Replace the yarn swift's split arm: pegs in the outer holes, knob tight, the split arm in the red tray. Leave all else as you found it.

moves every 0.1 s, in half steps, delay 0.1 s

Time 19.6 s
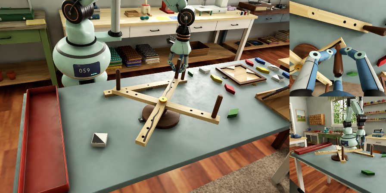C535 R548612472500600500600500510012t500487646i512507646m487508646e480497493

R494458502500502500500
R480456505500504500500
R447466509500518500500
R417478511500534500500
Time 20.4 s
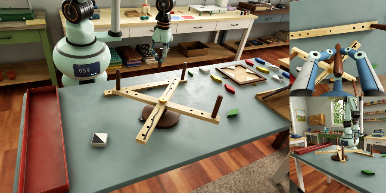C535 R519602474501600500593499464012t500487646i512507646m487508646e458480496

R390514489500562502500
R391518483500562502500
R391520479500562500500
R395522476500562500500
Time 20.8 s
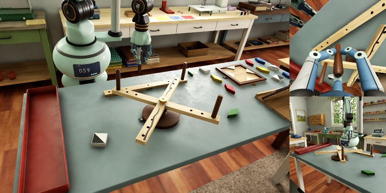C535 R495606471501600500567499425012t500487646i512507646m487508646e446475497

R396526472500562502500
R402530468500560502500
R406536462500556502500
R414540461500550502500i470484476m529482476
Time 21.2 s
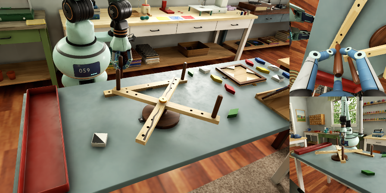C535 R476612465501600500531500405012t500487646i512507646m487508646e441474495

R438546468500532502500
R461550480500514502500
R483540489500504500500
R496526496
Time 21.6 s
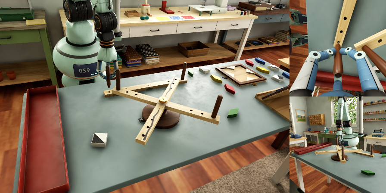C535 R463622459500600501511501401012t500487646i512507646m487508646e441478486

R500512498
R500504500498500502500
hold
hold
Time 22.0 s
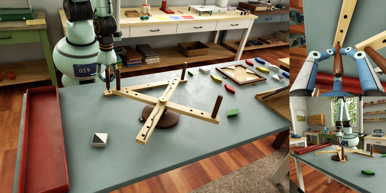C535 R463624459500600500511500401012t500487646i512507646m487508646e443480483

hold
R502502500
R504506500498500500500
R504508500
R502510500498500500500
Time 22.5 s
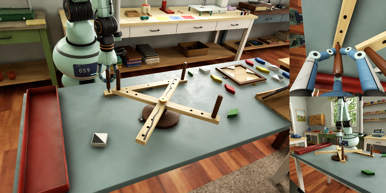C535 R464625459500600499511499401012t500487646i512507646m487508646e444480483

R502510500
R502510500
R500510500
R500512500
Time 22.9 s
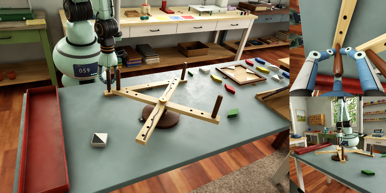C535 R464627459500600498511498401012t500487646i512507646m487508646e446482481

R500512500
R500512500
R500512500
R500512500
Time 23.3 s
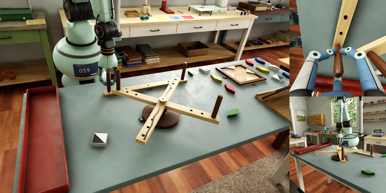C535 R464629459500600498511498401012t500487646i512507646m487508646e447483479

R500512500
R500512500
R500510500
hold
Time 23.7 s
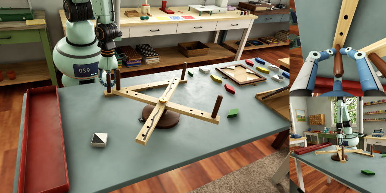C535 R464631459500600498511498401012t500488645i512507645m487508645e448484478

R500500500t500522487i470485477
hold
hold
hold
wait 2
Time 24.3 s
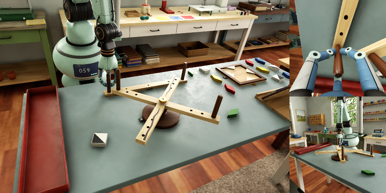C535 R464631459500600498511498401012t500487645i512508645m487508645e448484478

R498500500t500516491i478488485m522487485
Rt500505498i493496497m507496497
Rt500499500i501501500m499500500
R500500500t500497500i502502500m497501500
Rt500494500i504503500m496502500
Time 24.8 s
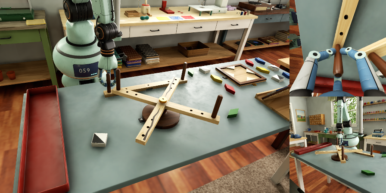C535 R464631459500600498511498401015t500486646i513508646m485509646e448484478

Rt500489500i509505500m491505500
Rm493504500
Ri506502501m496502501
Rt500496501i504501501m498501501
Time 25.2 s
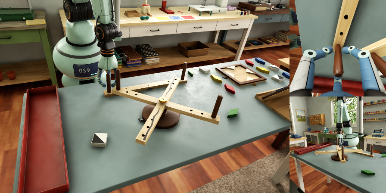C535 R464631459500600498511498401034t500475646i521513646m478513646e448484478

R500488500t500493500i507503500m494503500
R500474500t500493500
R500450500m496503500
R500428500
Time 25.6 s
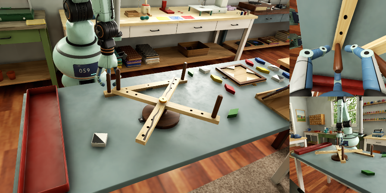C535 R464627459500600498511498401047t500468646i527515646m473515646e444480483

R502410500500508500500
R504400498500520502500
R513396491500538502500
R525396483502558500500
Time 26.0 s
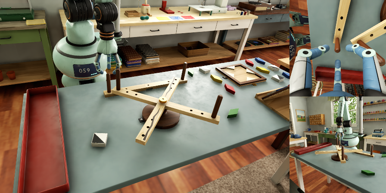C535 R464609459500600498504498400050t500467646i529516646m472516647e435473496

R544408473502570500500
R562424462502574500500
R581450453500574500500
R591478445500574500500
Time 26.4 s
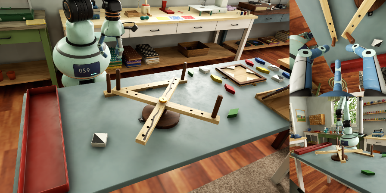C535 R476587452499600499451499413050t500467646i529516646m472517647e432471502

R596504444500576500500
R594522444500576498500
R591534445498574498500
R591542445498574498500
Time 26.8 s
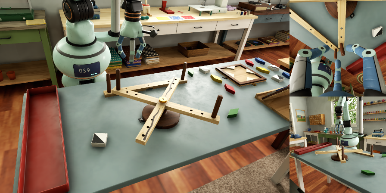C535 R493588442499600500415499447050t500467646i529516646m472517647e442476492

R587550447498574498500
R583556449498574498500
R581562453498570498500
R575564456498560498500
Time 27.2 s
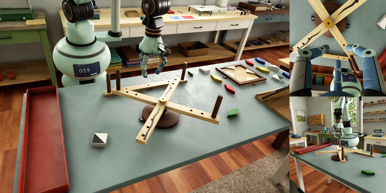C535 R513598430499600501400499501050t500467646i529516646m472517647e459488479

R560566464498544498500
R542562474498526498500
R521550485
R506532494498502498500
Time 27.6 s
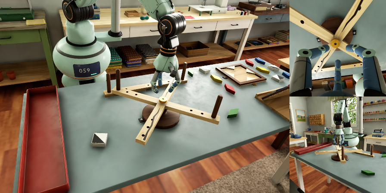C535 R526612423499600501406499534050t500467646i529516646m472517647e470502471

R500518500
hold
hold
hold
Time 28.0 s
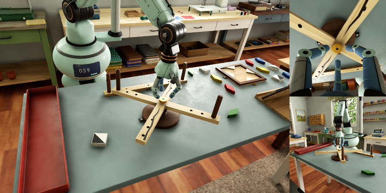C535 R527616422500600500406500535050t500467646i529516646m472517647e472505469

hold
R500510500i499500500m501499500
R500518502t500505499i493497498m507496498
R500526502t500503500i498499500m502499500
R500528502t500506499i493496498m507495498
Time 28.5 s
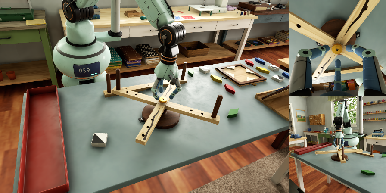C535 R527618422500600500406500535047t500468646i527516646m474515646e472506469

R500526500t500499501i502501501m499501501
R500520500t500499501i502501501m497501501
Rt500498501m496502501
hold
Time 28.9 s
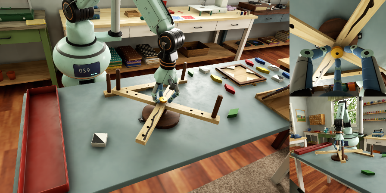C535 R527624423500600500406500535042t500470646i525515646m476514646e474508468

R500500500t500506500i496497500m505497500
Rt500512500i490494500m510494500
hold
Rt500504498i496498498m505498498
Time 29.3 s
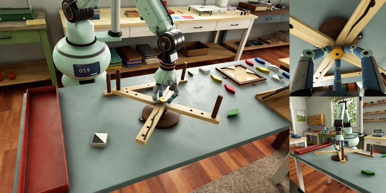C535 R527624423500600500406500535031t500476647i520512647m480511647e474508468

Rt500509494i490494493m511494493
Rt500516491i482489488m519489488
Rt500518491i481489489m519489488
hold
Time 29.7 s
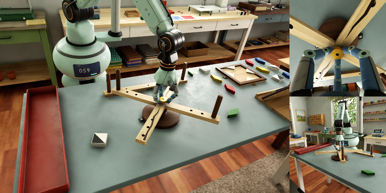C535 R527624423500600500406500535028t500477646i519510645m482510645e474509468

hold
R500498500500470500500
R500498500500438500500
R500496500500426500500
R500496502500424500500i486486490m522492488
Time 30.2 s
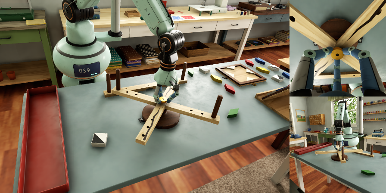C535 R527624422500600500401500514027t500477646i516513644m480508645e474509467

R500498504500424500500
R500498504500424500500i486485490m523493488
R500496502500426502500m520490489
R500498500500432502500
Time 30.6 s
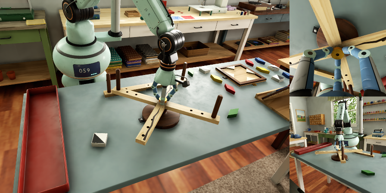C535 R527624422500600500409500458027t500478645i519510645m483511645e474509468

R500498500500456500500i481488489m517488490
hold
hold
hold
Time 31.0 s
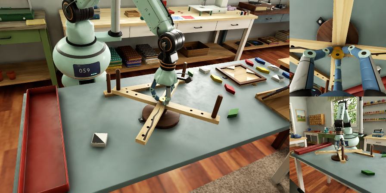C535 R527624422500600500427500431027t500478645i519510645m483511645e474509468

hold
hold
R500496502
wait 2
R500496502502452500500t500515493i482489490m516488490
R500496502502406500500t500513494i484491491m514489491
R500496502500390500500i485491492m513490492
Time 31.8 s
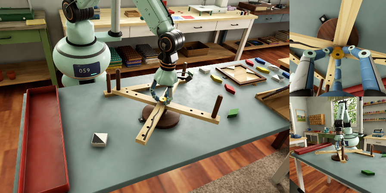C535 R527624422500600500446500416027t500478645i519511645m482511645e474509468

R500496502500390500500t500512495i486491493m512491493
R498496502500390500500t500511495i487491493
R498496502500390500500t500510496i488490494
R498496504500388502500m512491494
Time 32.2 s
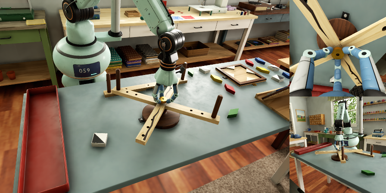C535 R527624422500600500534499406028t500478645i519511645m482511645e474508468

R498496504500388502500
R498496502502388500500
R498498502502388500500
R498498502500388502500
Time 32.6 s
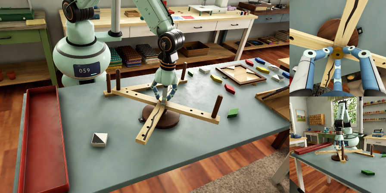C535 R527624422501600500588499452028t500478646i519511645m481511645e474508468

R498498502500388502500t500509496i490490494m512492493
R498498502500388500500
R496498502500388500500
R496498502500388502500
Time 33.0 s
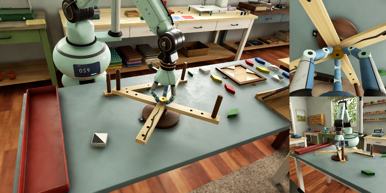C535 R527624423501600500591499542028t500478646i518511645m481510645e474508468

R498498502500390502500i490491494
R498498500502390500500
R496498500502388500500t500510496m512493494
R496498500500388500500i491491495
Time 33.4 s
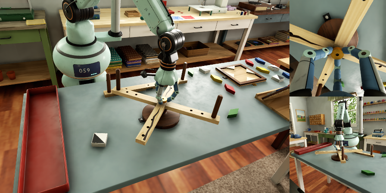C535 R527624423500600501530499595028t500477646i518511645m481510645e474509468

R498498500500388500500
R498498500500390500500
R498498500500398500500
R498498500500436500500
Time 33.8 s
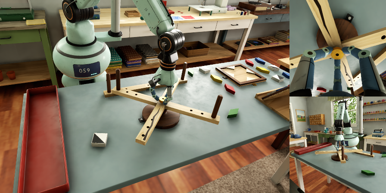C535 R527624423500600501460500592028t500477646i518510645m481510645e474509468

R498498500500476500500
hold
hold
R500498500500502500500t500508497i493494496m509495496
R500498500500504500500t500503499i498498499m503498499
